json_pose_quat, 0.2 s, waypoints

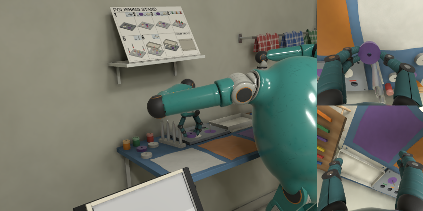R 464 -180 181, -1 0 -100, -73 68 1, 126, tips 0 -75 146, 12 74 147, -12 74 147. L 363 320 91, 0 -1 -100, -8 100 -1, 43, tips 0 31 145, 12 -31 147, -12 -29 146. Base. Camera -974 928 558, 93 -31 -21, -33 -94 -7
{"right": {"position": [0.464, -0.180, 0.181], "rotation": [0.002, 0.400, -0.916, -0.002], "gripper": 0.126, "thumb": [0.000, -0.075, 0.146], "index": [0.012, 0.074, 0.147], "middle": [-0.012, 0.074, 0.147]}, "left": {"position": [0.363, 0.320, 0.091], "rotation": [0.002, 0.041, -0.999, 0.006], "gripper": 0.043, "thumb": [0.000, 0.031, 0.145], "index": [0.012, -0.031, 0.147], "middle": [-0.012, -0.029, 0.146]}, "base": [0.000, 0.000, 0.000]}

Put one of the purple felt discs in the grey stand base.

{"left": {"position": [0.374, 0.283, 0.096], "rotation": [0.005, 0.037, -0.999, 0.009], "gripper": 0.028, "thumb": [0.000, 0.021, 0.143], "index": [0.012, -0.023, 0.145], "middle": [-0.012, -0.021, 0.145]}}
